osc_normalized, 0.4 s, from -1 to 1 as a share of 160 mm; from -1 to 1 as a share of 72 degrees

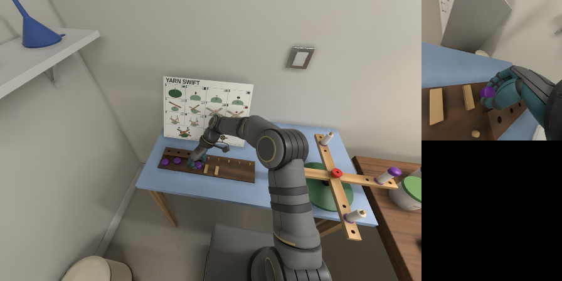R 410 294 31, 0 0 -100, -63 78 0, 24, tips 13 22 104, 18 57 105, 3 59 106. Base. Camera 16 172 682, 64 11 -76, 17 -99 0

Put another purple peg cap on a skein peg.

[0.099, -0.393, 0.245, 0.002, 0.003, -0.183, 0.76, -0.003, -0.020, 0.013, -0.003, 0.020, 0.006, 0.000, 0.000, 0.000, 0.000, 0.000, 0.000]
